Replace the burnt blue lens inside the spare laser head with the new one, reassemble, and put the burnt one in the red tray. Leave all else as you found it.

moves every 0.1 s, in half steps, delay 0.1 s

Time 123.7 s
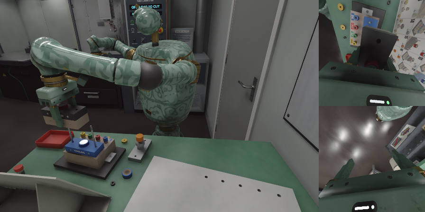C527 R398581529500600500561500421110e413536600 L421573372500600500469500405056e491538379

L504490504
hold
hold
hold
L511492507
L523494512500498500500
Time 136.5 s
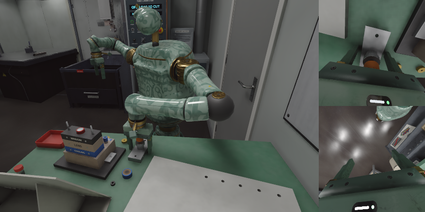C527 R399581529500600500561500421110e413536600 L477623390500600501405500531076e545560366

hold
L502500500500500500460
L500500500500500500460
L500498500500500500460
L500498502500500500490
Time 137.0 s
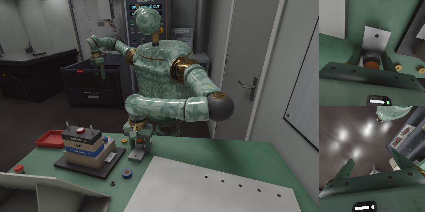C527 R399581529500600500561500421110e413536600 L477623390500600501405500531056e545561366

L500498502500500500490
L500498500500500500490
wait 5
L502488502
L500470502500496500500
L494440499500478500500
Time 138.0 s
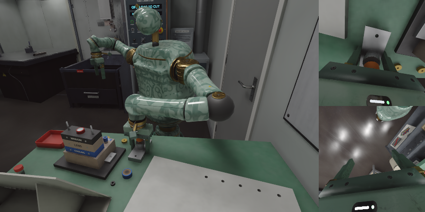C527 R399581529500600500561500421110e413536600 L477623390500600501405500531056e546560366

L486410499500456500500
L468392495498440500500
L451388491500434500500
L435392487500432500500
L423402484500430500500
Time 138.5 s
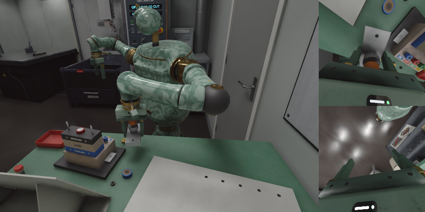C527 R399581529499600500561500421110e413536600 L470599388499600500401500488056e539553365

L411412483500430500500
L403422482500432500500
L395434481498432502500
L392448479498432502500
L394466479498438502500
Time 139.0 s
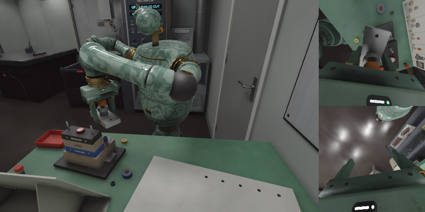C527 R399581529499600500561500421110e413536600 L445577383500600501430501429056e514542368

L402484480498444502500
L429496485498458502500
L459504492498476502500
L483504494498490502500
L496500498500498502500
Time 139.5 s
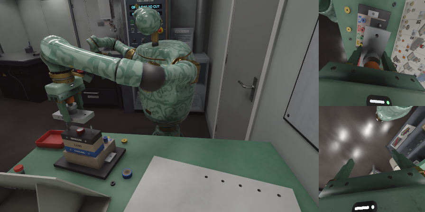C527 R398581529500600500561500421110e413536600 L423573379500600500469501405056e493539377

hold
hold
L510496497500500502500
L519496492
L526498487
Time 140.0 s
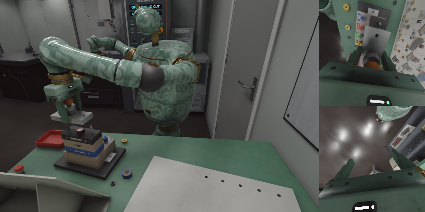C527 R398581529500600500561500421110e413536600 L423573378499600500470500405056e493539377

L526502487
L517508492
L508510499
L504506500
hold
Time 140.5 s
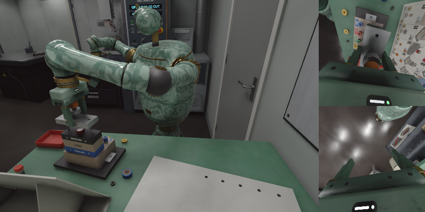C527 R398581529500600500561500421110e413536600 L427576375499600500470500405056e498541374

hold
hold
hold
L500502502
L500510504500502502500
hold
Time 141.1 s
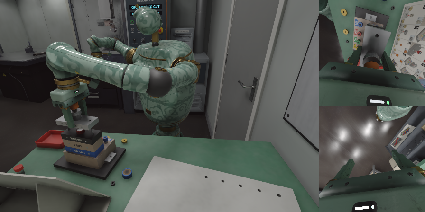C527 R398581529500600500561500421110e413536600 L427577375499600500470500405056e498542374

hold
hold
hold
L502506500
L502514500
L502516500
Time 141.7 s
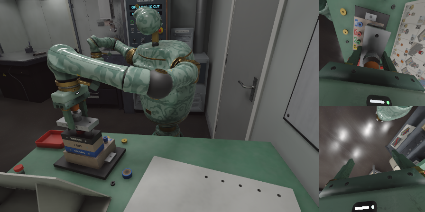C527 R398581529500600500561500421110e413536600 L427579376498600500469500405056e499544373

L502514502
L502506502
hold
L502500500
hold
hold
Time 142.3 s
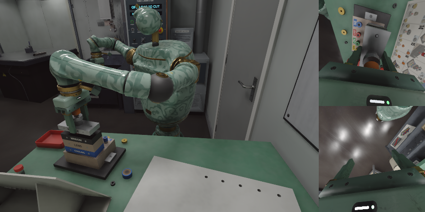C527 R399581529500600500561500421110e413536600 L427582375497600501469500405056e499546373

hold
L500500498
L502500498500498498500
hold
L502494502
L504494504500502500500
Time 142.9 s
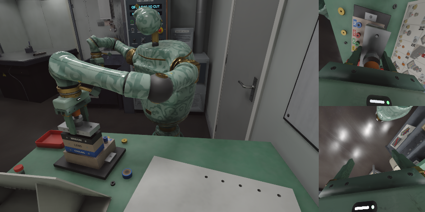C527 R398581529500600500561500421110e413536600 L427583375498600501470500405056e499546373

hold
L502494504
L500494504500500500500
hold
L498494504
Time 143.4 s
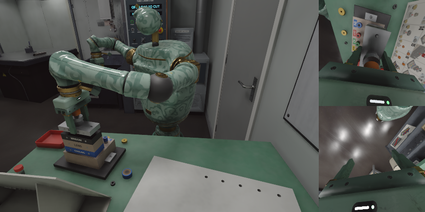C527 R398581529500600500561500421110e413536600 L427583375498600500469500405056e499546373

L498496502
hold
L500496500500502502500
L500494498
L502494498500500500500
hold
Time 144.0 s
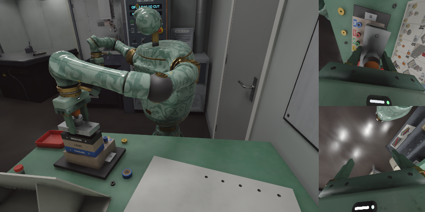C527 R399581529500600500561500421110e413536600 L427583375498600501469500405056e499546373

L502496502
hold
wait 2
L502502502
L502510502
L502508500
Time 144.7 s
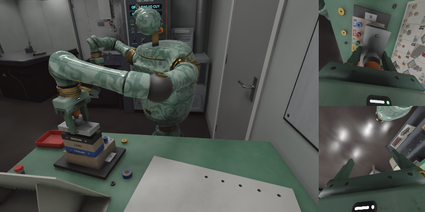C527 R398581529500600500561500421110e413536600 L427583375498600501469500405056e499546373

L502504500
L502504502
L502504502
hold
L500498500
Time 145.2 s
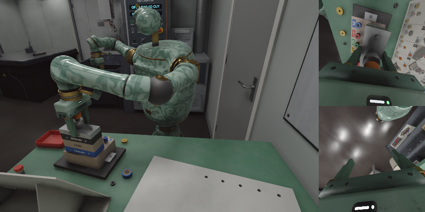C527 R398581529500600500561500421110e413536600 L427586375498600501469500405056e499548372

hold
hold
L502500502500500502521
hold
hold
